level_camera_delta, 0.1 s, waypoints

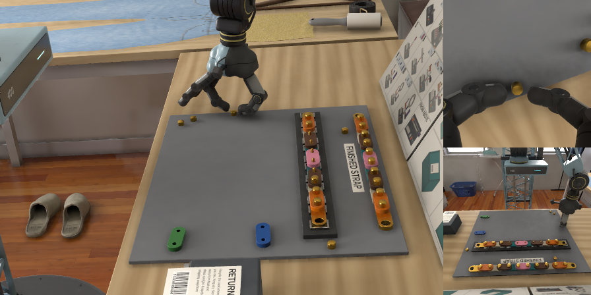R -33 733 1575, -7 100 3, -88 -7 46, 23, tips 0 -24 158, 30 124 157, 0 23 160, -30 124 157. Camera 1512, -4 47 88, 100 9 0

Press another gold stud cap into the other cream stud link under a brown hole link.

R500504500500501500499t500500500i500500500m500500500r500500500
